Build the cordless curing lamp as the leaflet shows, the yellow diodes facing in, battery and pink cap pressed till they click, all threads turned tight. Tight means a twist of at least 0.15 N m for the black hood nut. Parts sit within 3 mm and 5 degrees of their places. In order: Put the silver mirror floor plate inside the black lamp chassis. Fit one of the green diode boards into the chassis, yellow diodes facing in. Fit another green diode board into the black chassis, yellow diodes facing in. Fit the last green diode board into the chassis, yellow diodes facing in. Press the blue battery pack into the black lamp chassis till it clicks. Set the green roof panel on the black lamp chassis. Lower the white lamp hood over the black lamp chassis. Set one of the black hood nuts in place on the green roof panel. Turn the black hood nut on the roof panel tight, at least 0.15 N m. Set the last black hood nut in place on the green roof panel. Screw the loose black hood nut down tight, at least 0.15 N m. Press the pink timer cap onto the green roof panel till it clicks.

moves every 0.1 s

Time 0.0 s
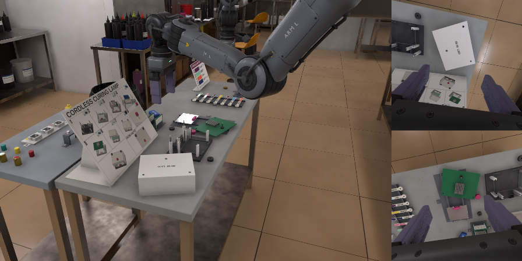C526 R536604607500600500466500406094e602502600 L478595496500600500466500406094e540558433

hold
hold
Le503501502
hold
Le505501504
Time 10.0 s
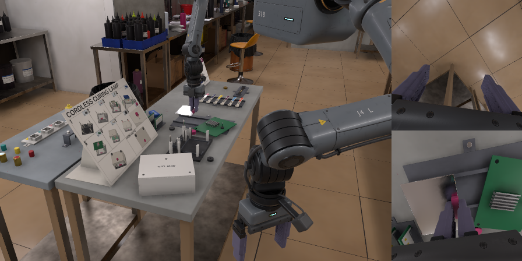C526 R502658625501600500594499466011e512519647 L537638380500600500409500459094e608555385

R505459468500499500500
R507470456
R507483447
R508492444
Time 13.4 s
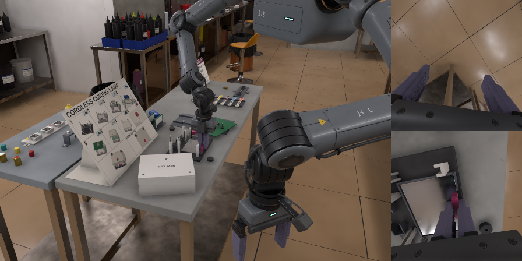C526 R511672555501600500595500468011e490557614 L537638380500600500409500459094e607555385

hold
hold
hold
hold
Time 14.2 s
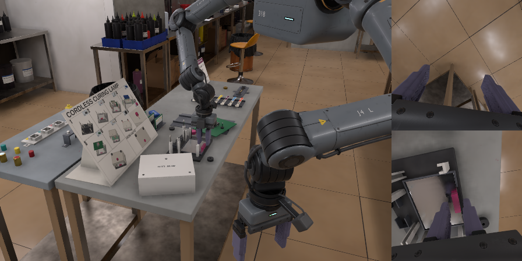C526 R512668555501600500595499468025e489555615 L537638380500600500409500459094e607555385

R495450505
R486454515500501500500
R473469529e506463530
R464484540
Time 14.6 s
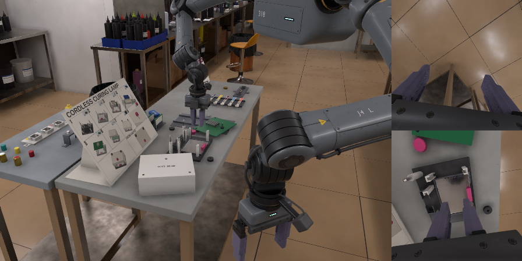C526 R503649564500600500595500468025e490541626 L537638380500600500409500459094e607555385

R459493544500501500500
R459499545
R459500544
R459500544
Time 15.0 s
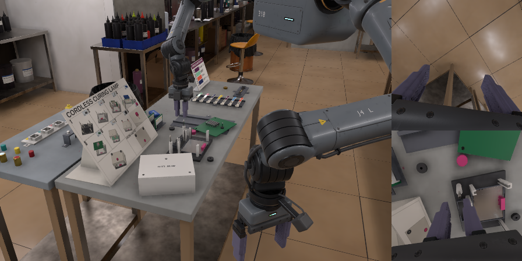C526 R485648584501600500594499467025e498529638 L537638380500600500409500459094e608555385

R459500545
R459500544500501501500
R459500544
R461503542
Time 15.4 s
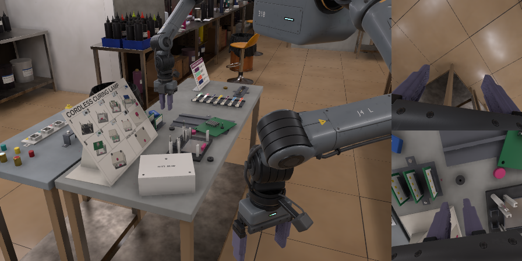C526 R467648604500600500594500466025e502524641 L537638380500600500409500459094e608555385

R464510539501501500500
R474517528
R487523514
R497520504e492508492
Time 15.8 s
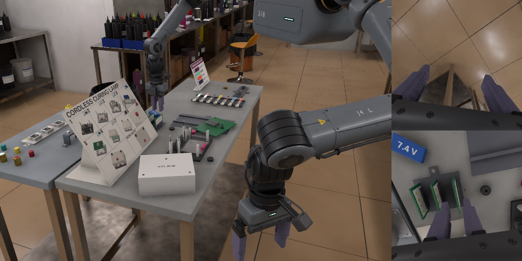C526 R458656614501600500594500465025e499528639 L537638380500600500409500459094e607555385

R500510500
hold
hold
hold
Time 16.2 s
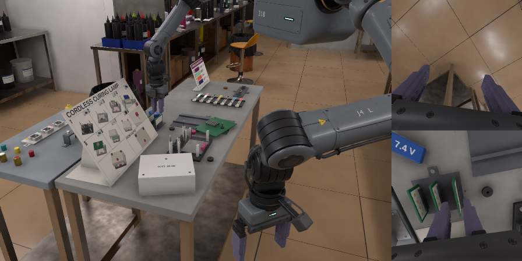C526 R458657614500600501594500465025e498529637 L537638380500600500409500459094e607555385

hold
R500509500
R500519501499500500500
R501523500
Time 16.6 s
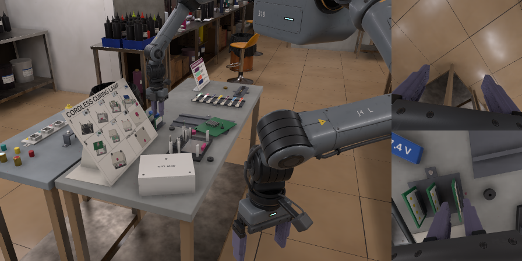C526 R458663614500600500594500465025e497531636 L537638380500600500409500459094e607555385

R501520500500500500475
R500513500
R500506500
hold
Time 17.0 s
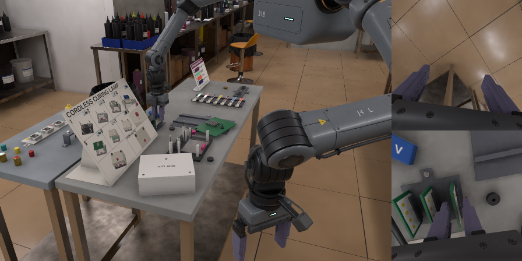C526 R458668614500600500594500465017e495535633 L537638380500600500409500459094e607555385

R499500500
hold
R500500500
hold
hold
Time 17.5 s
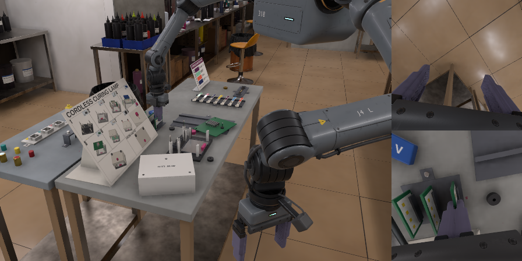C526 R458668614500600500594500465004e495536633 L537638380500600500409500459094e607555385

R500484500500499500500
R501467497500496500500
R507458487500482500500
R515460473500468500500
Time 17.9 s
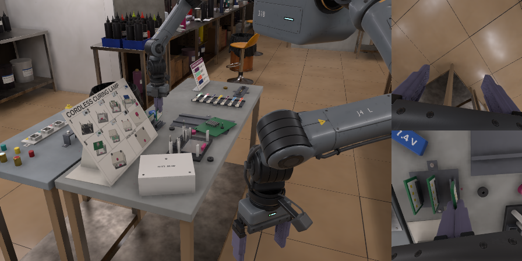C526 R460653610499600500599501484005e499528638 L537638380500600500409500459094e607555385

R523474458500465500500
R528491449500466499500
R530499444500468499500
R529500443500469500500e483512484
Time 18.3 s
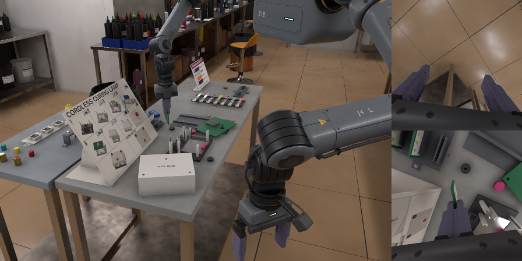C526 R472649588500600500594500534004e498528638 L537638380500600500409500459094e607555385

R529500445500469500500e480513480
R529500445499470500500e478516474
R530500445499470499500
R530500445500470499500
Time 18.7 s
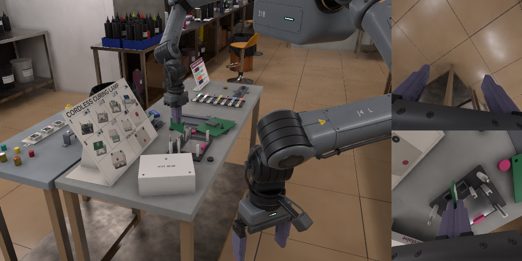C526 R485649563500600500568500573004e488535627 L537638380500600500409500459094e607555385

R529500446500471500500
R527501450500472500500
R520504463500477500500
R513506476500484500500
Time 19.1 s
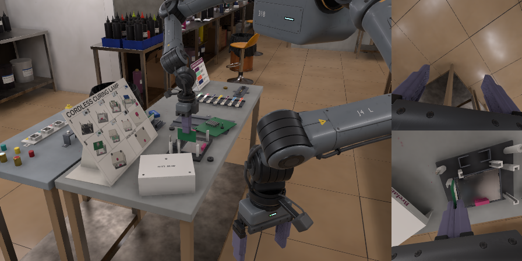C526 R495650544500600500536500593004e480544610 L537638379500600500409500459094e607555385

R507505489500492500500
R502502497
hold
hold
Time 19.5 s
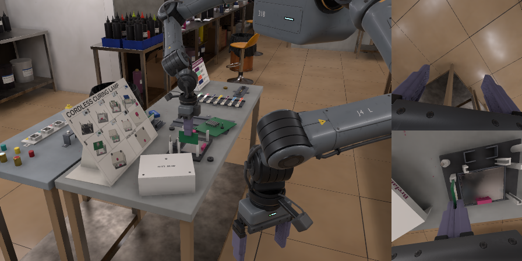C526 R496651542500600500532500595004e479546606 L537638380500600500409500459094e607555385

R499502500
R499504500
R500504500
R500503500
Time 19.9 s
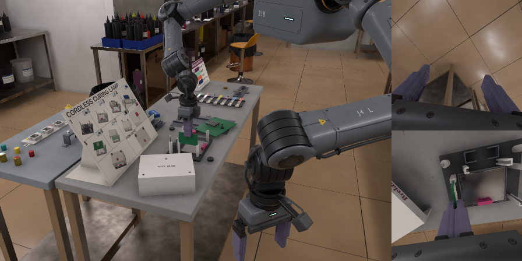C526 R496652542500600500532500595004e479547606 L537638380500600500409500459094e607555385

R500503500
R500503500
hold
hold
hold
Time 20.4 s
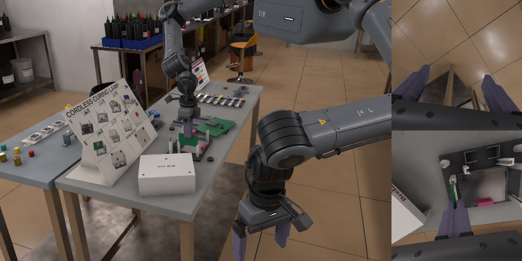C526 R496653542500600500532500595004e479547606 L537638380500600500409500459094e607555385

R499510500
R499521500e501507494
R500524500
R500521500
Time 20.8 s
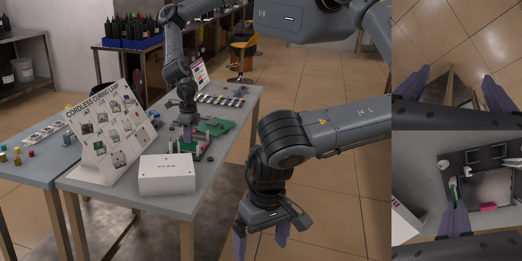C526 R495660542500600500532500595004e479550604 L537638380500600500409500459094e607555385

R500516500
R500511500
R500506500
hold
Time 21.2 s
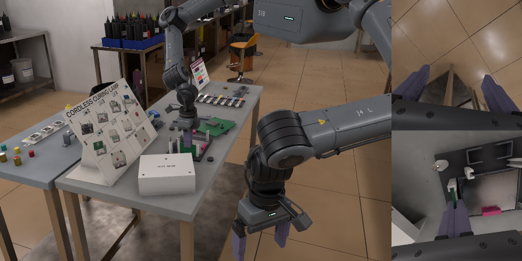C526 R496664542500600500532500595004e480552603 L537638380500600500409500459094e607555385

hold
R500503500
R500501500500500500514
R500500500
hold
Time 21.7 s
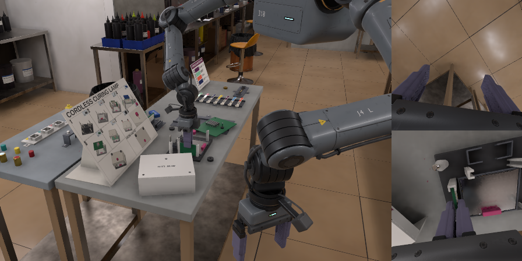C526 R496664542500600500532500595015e480552603 L537638380500600500409500459094e607555385

hold
R500497500
R499485501500504500500
R497472503500509500509
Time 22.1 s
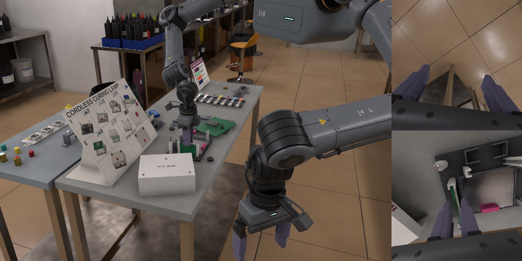C526 R495659542500600500536500593024e480551604 L537638380500600500409500459094e607555385

R492463512500517500500
R485461524500525500500
R478472536500528500500
R472486543500527500500
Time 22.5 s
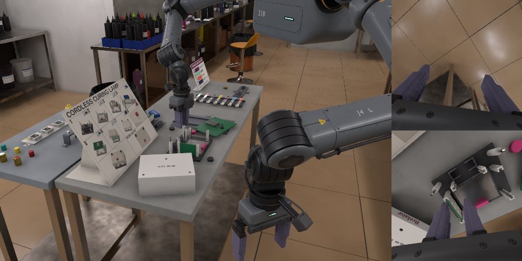C526 R488646554500600500567501574027e483541617 L537638380500600500409500459094e607555385

R470494547500525500500e518475535
R469498548500523500500
R469500548500523500500
R469501548500523500500
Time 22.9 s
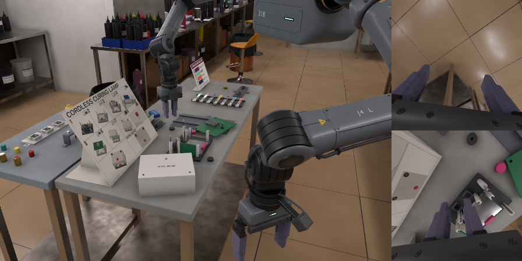C526 R474645576500600500589500545027e492531631 L537638380500600500409500459094e607555385

R469500548500522500500
R469500548500522500500
R469500548500523500500
R469500547500523500500
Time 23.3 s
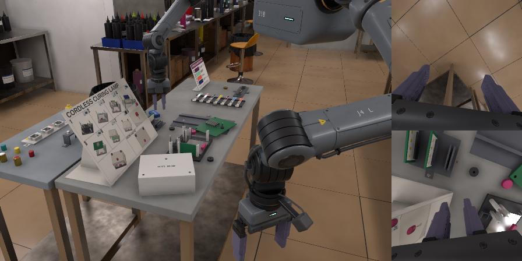C526 R462645594500600500599500516027e498526638 L537638380500600500409500459094e607555385

R469501547500523500500
R470504546500523500500
R475513538501523500500
R482523527501521500500
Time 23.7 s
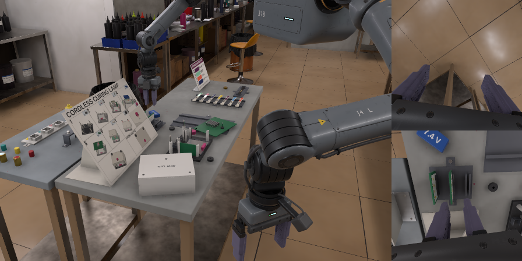C526 R450647614500600500598500481027e498527638 L537638380500600500409500459094e607555385

R491527514500515500500
R497524505500508501500e491511490
R499514501
R499504500500501500500
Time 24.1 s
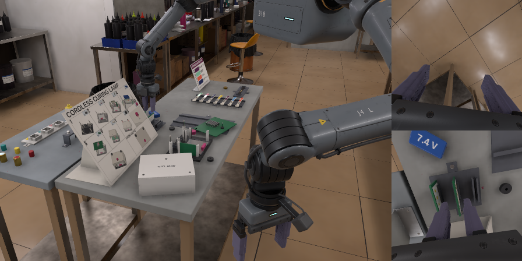C526 R447657618500600500594500466027e495531634 L537638380500600500409500459094e607555385

hold
hold
R500510500
R500519500501500501500
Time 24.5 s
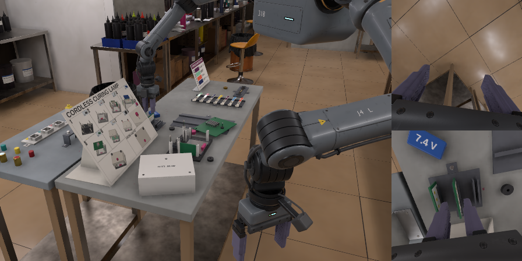C526 R447660618500600500594500466027e494533633 L537638380500600500409500459094e607555385

R501522500
R501520500500500500473
R500514500
R499507500
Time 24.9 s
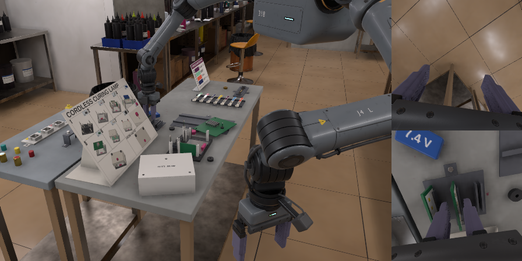C526 R447667618500600500594500466026e492538629 L537638380500600500409500459094e607555385

hold
hold
hold
hold
hold
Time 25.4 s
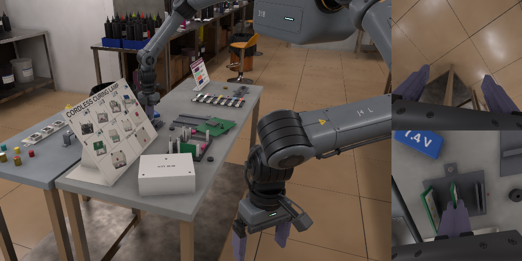C526 R447668618500600500594500466004e492539629 L537638380500600500409500459094e607555385

hold
R500485500
R502470499500502500500
R506458496500511500500
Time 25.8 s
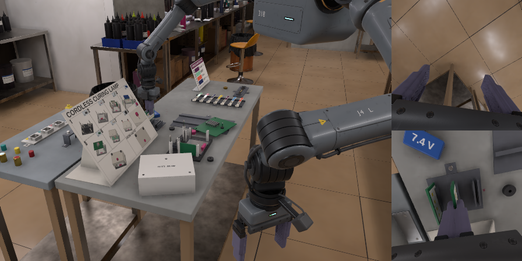C526 R448659618499600501593501462004e494534632 L537638380500600500409500459094e607555385

R513453490500521500500
R524457482500528499500
R534466476499533499500
R541478470499532500500
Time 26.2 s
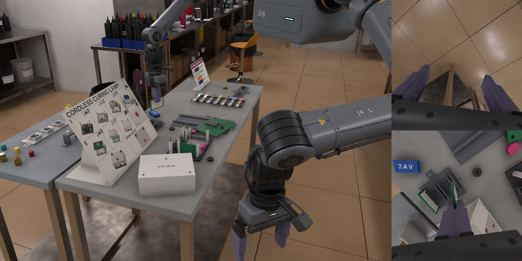C526 R460641609499600500568501426004e503523642 L537638380500600500409500459094e607555385

R545489467500530499500
R546497466500528499500
R546500466500527500500
R547501467499526500500
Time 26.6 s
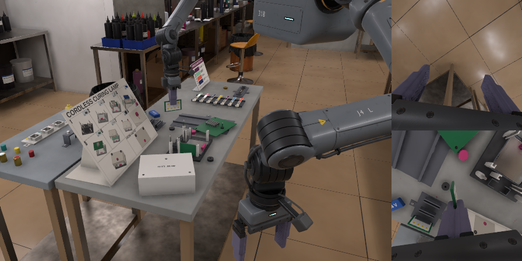C526 R480640594500600501532501405004e506521644 L537638380500600500409500459094e607555385

R547500467499526500500
R546500467500526499500
R545502467500526499500
R538511472500527500500e486519488
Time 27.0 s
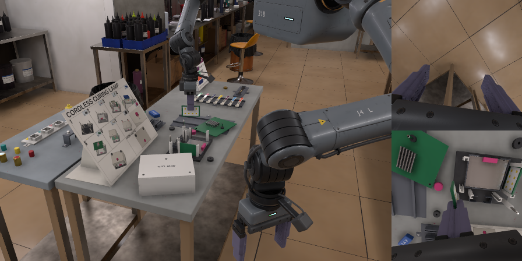C526 R498640581500600500498500400004e503526641 L537638380500600500409500459094e607555385

R530521479500526500500e486523485
R517524487500518500500e489520487
R507523495500510500500
R501514500
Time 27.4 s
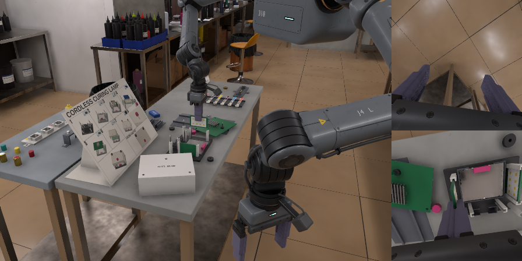C526 R506651575500600501469501405004e498535636 L537638380500600500409500459094e607555385

R500504501499501500500
hold
R500499500500500500500
hold
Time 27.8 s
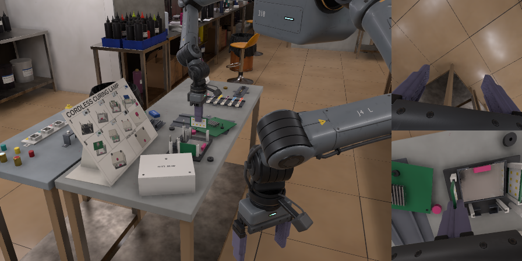C526 R506651575500600500468500405004e498535636 L537638380500600500409500459094e607555385

hold
R500502500
R501504500
R501504499
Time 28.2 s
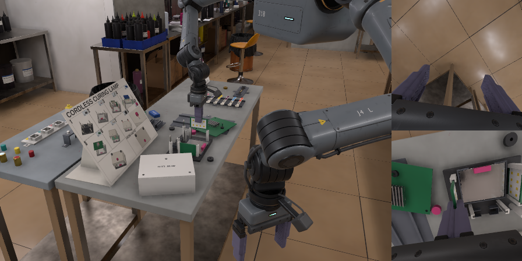C526 R506652575500600500469500405004e498535636 L537638380500600500409500459094e607555385

R500504500
R500503500
R500503500
hold
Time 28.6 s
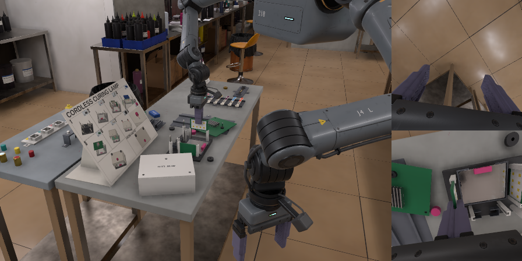C526 R506653575500600500469500405004e498536635 L537638380500600500409500459094e607555385

hold
hold
R500510500
R500520500
R500524499
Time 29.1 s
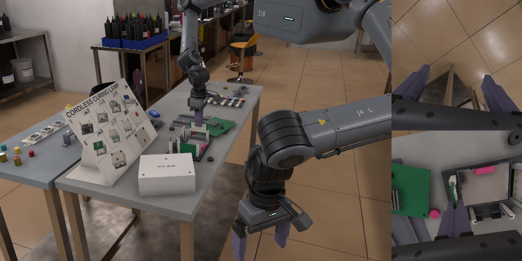C526 R506657575500600500469500405004e497539634 L537638380500600500409500459094e607555385

R500522500
R500516500
R501510500
R500505500
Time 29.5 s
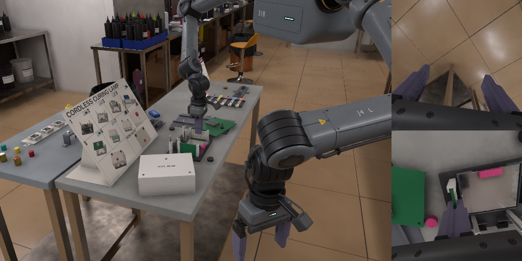C526 R507665575500600500469500405004e497543631 L537638380500600500409500459094e607555385

hold
hold
R500500500500500500514
hold
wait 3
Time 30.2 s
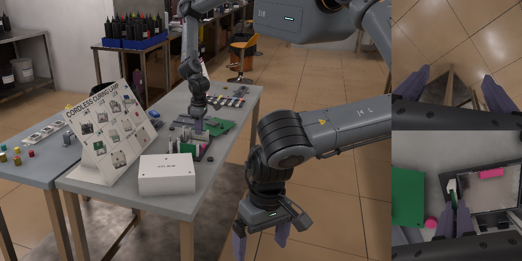C526 R507666575500600500469500405016e497544631 L537638380500600500409500459094e607555385

hold
R500492500
R499478500
R492466505500492500509
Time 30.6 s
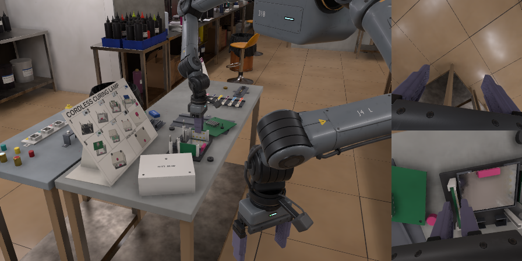C526 R506661575500600500469500405018e497541633 L537638380500600500409500459094e607555385

R482460512500478500500
R470467520501470500500
R459483528501470500500
R452495531500473500500
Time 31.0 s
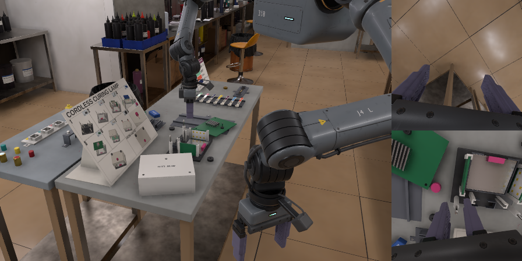C526 R494648583500600500507501400027e501529640 L537638380500600500409500459094e607555385

R450499533500474500500
R450500532500474500500
R451500532500474500500
R450500532500474500500
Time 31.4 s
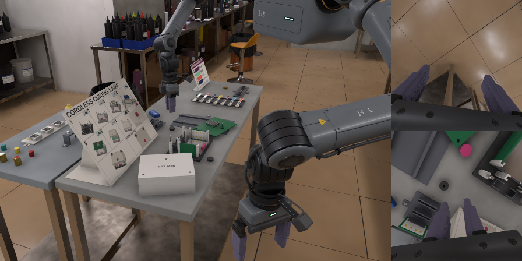C526 R472648598500600500545500411027e502525641 L537638380500600500409500459094e607555385

R451500533501474500500
R450500531500474500500
R451500532500474500500e486504489
R453504530500473501500e483506485
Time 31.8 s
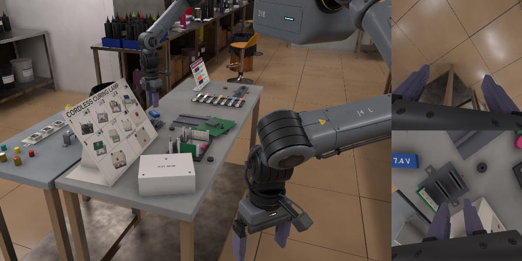C526 R451648612501600500576499435027e498527637 L537638380500600500409500459094e607555385

R457510527501473501500
R471518520501477500500
R485523510500485500500
R496519504500492501500
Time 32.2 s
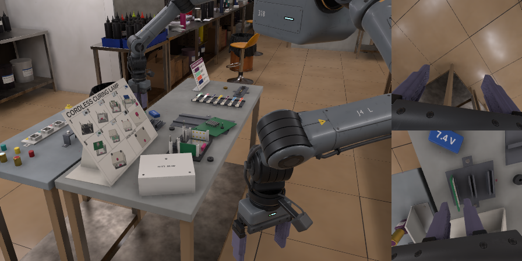C526 R437655621500600500593500463027e490533629 L537638380500600500409500459094e607555385

R500510501
hold
R500500501501500500500
hold
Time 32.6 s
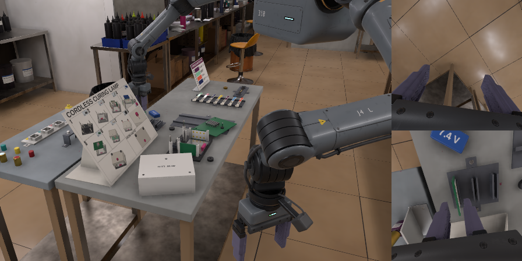C526 R437657621500600500594500466027e490535628 L537638380500600500409500459094e607555385

hold
R501510501
R501520502
R501523501
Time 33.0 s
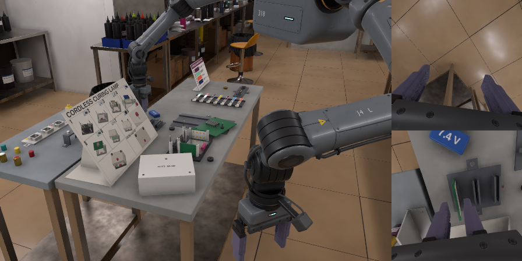C526 R437661622500600500594500466027e489537626 L537638380500600500409500459094e607555385

R500520500500501500473
R499513500
R500506500500500500500
hold
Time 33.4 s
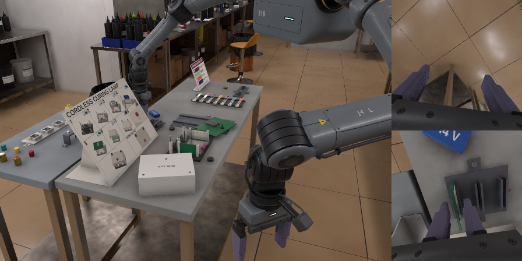C526 R437668622500600500594500465027e488542622 L537638380500600500409500459094e607555385

hold
hold
hold
hold
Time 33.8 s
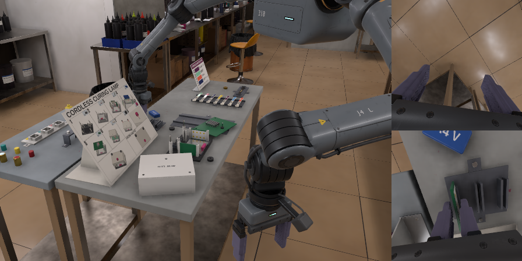C526 R437668622500600500594500465010e488542623 L537638380500600500409500459094e607555385

hold
hold
R500484500
R501467499
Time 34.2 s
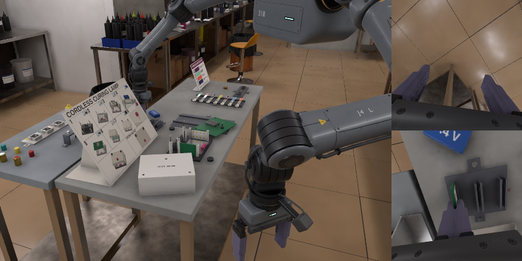C526 R437665622500600500594500465004e488540624 L537638379500600500409500459094e607555385

R506454498
R513448492
R526455483500499499500
R539467474
